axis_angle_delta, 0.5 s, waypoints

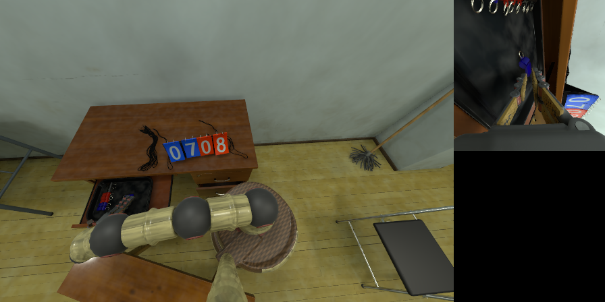R 536 469 31, 57 -70 -44, 28 -33 90, 13. Base. Camera 29 158 937, 39 -32 -86, -63 -78 1

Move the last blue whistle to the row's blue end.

position: -2.2 0.1 2.7; rotation: 0.80 -0.43 -0.43 5.4; gripper: 3.0
base: 0.0 0.0 0.0
